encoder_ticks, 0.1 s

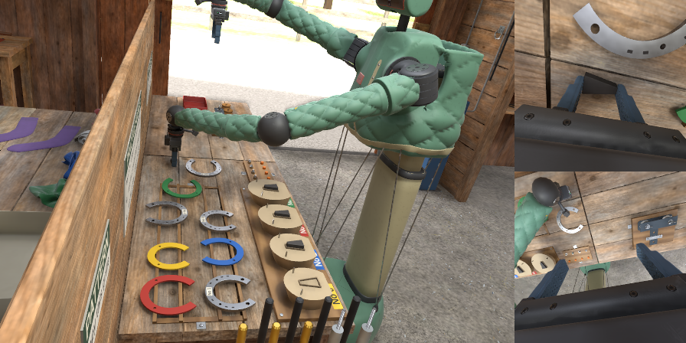R joints 111 51 -95 104 -75 98 -127, 755 -271 1370, 0 0 -100, 0 -100 0, 110. L joints 69 7 -89 60 -107 78 54, 902 -106 859, 0 0 -100, 1 100 0, 51. Torso joints 826. Base. Camera 977 1530 1664, -24 -86 -44, -97 19 15
3312,2629,970,3228,1197,3164,605,110,2839,2128,1036,2729,826,2937,2659,51,826,0,0,2048

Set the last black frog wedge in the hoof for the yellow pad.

3313,2628,970,3229,1197,3164,606,110,2855,2170,1040,2797,834,2958,2652,46,826,0,0,2048
